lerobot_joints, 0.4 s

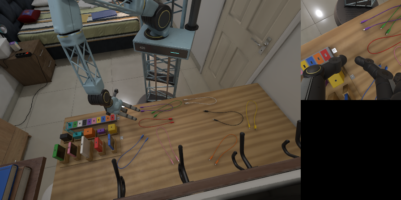R joints 31 54 17 118 -31 32 -77, 485 -132 185, -33 6 -94, 4 100 5, 18, tips 0 -22 175, 30 125 157, 0 19 178, -30 122 159. Torso joints 726. Camera 904 253 1016, -54 -21 -81, -31 95 -4
{"j1.pos": 30.8, "j2.pos": 54.5, "j3.pos": 16.8, "j4.pos": 118.3, "j5.pos": -31.2, "j6.pos": 32.4, "j7.pos": -76.6, "grip.pos": 12, "thumb_x.pos": 0.0, "thumb_y.pos": -21.9, "thumb_z.pos": 175.5, "index_x.pos": 30.3, "index_y.pos": 125.0, "index_z.pos": 156.6, "middle_x.pos": 0.0, "middle_y.pos": 19.5, "middle_z.pos": 177.7, "ring_x.pos": -30.3, "ring_y.pos": 121.9, "ring_z.pos": 159.5, "t1.pos": 726.4}

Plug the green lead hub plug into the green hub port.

{"j1.pos": 19.2, "j2.pos": 55.3, "j3.pos": 14.4, "j4.pos": 121.8, "j5.pos": -43.1, "j6.pos": 33.1, "j7.pos": -80.9, "grip.pos": 12, "thumb_x.pos": 0.0, "thumb_y.pos": -22.0, "thumb_z.pos": 175.4, "index_x.pos": 30.3, "index_y.pos": 125.5, "index_z.pos": 156.1, "middle_x.pos": 0.0, "middle_y.pos": 19.6, "middle_z.pos": 177.6, "ring_x.pos": -30.3, "ring_y.pos": 125.8, "ring_z.pos": 155.6, "t1.pos": 726.3}
